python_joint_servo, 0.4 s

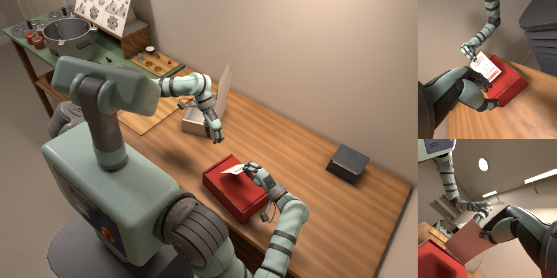R joints 4 34 -3 107 150 -75 -58, 373 -157 181, 17 87 -45, 9 44 89, 0, tips 12 35 104, 15 43 105, 4 42 105. L joints 60 37 -46 100 119 -91 -10, 413 18 180, -1 -3 -100, 20 98 -3, 26, tips 13 -20 104, 18 -58 105, 3 -59 106. Torso joints 324. Base. Camera -190 -417 1005, 53 40 -75, 63 -78 4
right.servo_j([0.074, 0.587, -0.052, 1.871, 2.626, -1.312, -1.019])
right.gripper.move(0.000)
right.move_thumb(0.012, 0.035, 0.104)
right.move_index(0.015, 0.043, 0.105)
right.move_middle(0.004, 0.042, 0.105)
left.servo_j([1.047, 0.638, -0.800, 1.750, 2.072, -1.587, -0.169])
left.gripper.move(0.026)
left.move_thumb(0.013, -0.020, 0.104)
left.move_index(0.018, -0.058, 0.105)
left.move_middle(0.003, -0.059, 0.106)
torso.move(0.324)
base.move(0.000, 0.000, 0.000)

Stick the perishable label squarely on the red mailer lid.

right.servo_j([0.113, 0.582, -0.069, 1.812, 2.668, -1.397, -1.056])
right.move_thumb(0.014, 0.052, 0.097)
right.move_index(0.017, 0.029, 0.099)
right.move_middle(0.004, 0.036, 0.102)
left.servo_j([1.055, 0.601, -0.819, 1.744, 2.036, -1.570, -0.149])
left.gripper.move(0.027)
left.move_thumb(0.013, -0.020, 0.105)
left.move_index(0.018, -0.059, 0.105)
